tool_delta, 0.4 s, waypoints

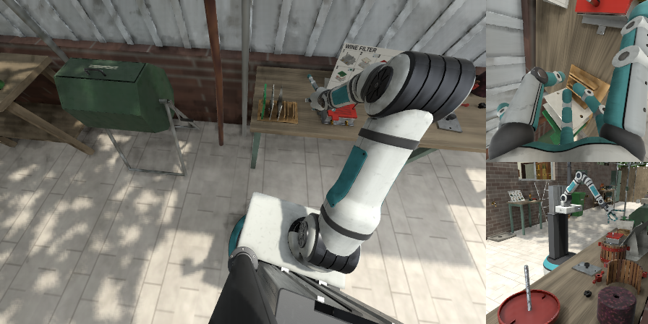R 390 640 687, 13 67 73, -72 57 -39, 22, tips 0 -19 146, 110 -35 132, 11 15 147, -11 15 147, -113 -37 129. Base. Camera 825, 0 90 43, 100 0 0

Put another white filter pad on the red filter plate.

R413543513487523543501t500500500i504499496m500500500r500500501l500500501 B500500500
